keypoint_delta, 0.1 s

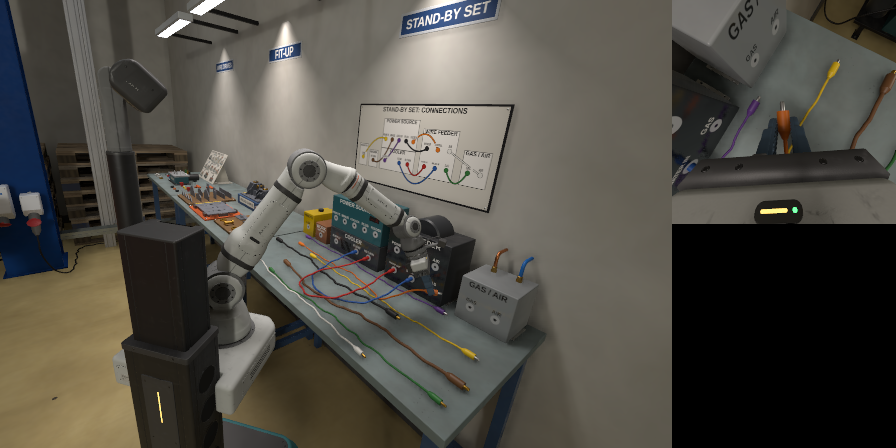R 347 494 888, 45 88 -15, -28 -2 -96, 18. Base. Camera 616, 2 31 95, 100 -7 0

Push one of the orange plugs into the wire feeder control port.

R482487510495500503512501535 B500500500
